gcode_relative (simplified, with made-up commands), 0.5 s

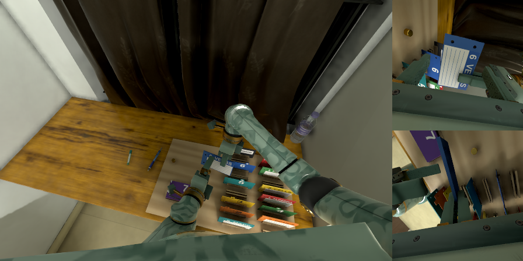R 389 -138 932, -26 15 -95, 83 -47 -30, 4. L 369 -77 923, 82 -47 -32, 28 -16 95, 96. Base. Camera 96 -6 1540, 60 -5 -80, -9 -100 0

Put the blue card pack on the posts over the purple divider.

T1 G91 G1 X-0.3 Y0.9 Z0.0 A0.2 B0.0 C-0.2 S0.0
T2 G91 G1 X1.8 Y-2.5 Z0.5 A-0.2 B-0.5 C-0.1 S95.8
